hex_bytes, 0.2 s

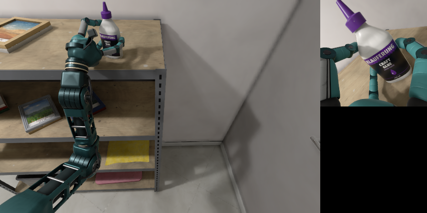R -176 256 568, 35 -5 94, 37 93 -9, 71, tips 0 -38 151, 48 28 152, -32 19 151. Camera 730, 2 73 69, 100 -3 0

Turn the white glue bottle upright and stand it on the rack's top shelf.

8058068028008008009F380080080080080080080280C7FF
